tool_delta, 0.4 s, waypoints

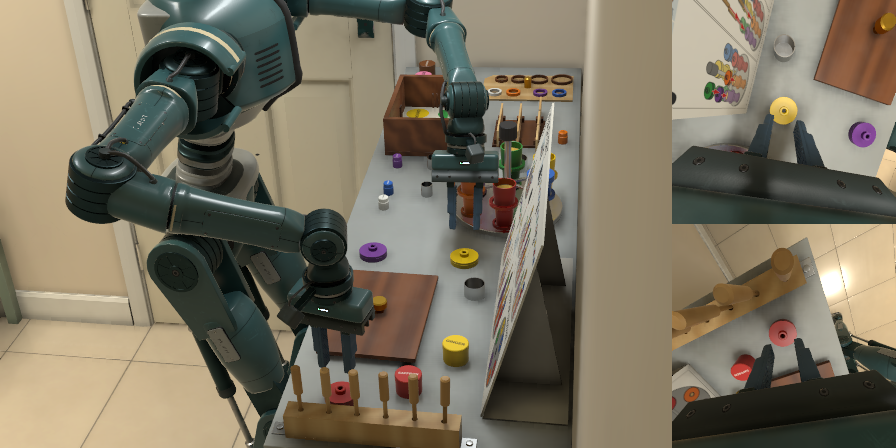R -72 939 1181, 0 100 0, -91 0 41, 29. L 149 939 1537, -6 95 -30, -99 -1 16, 29. Base. Camera 1009, -4 52 86, 100 8 0

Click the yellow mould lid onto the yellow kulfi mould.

R500500500499500499500 L511500509 B500500500
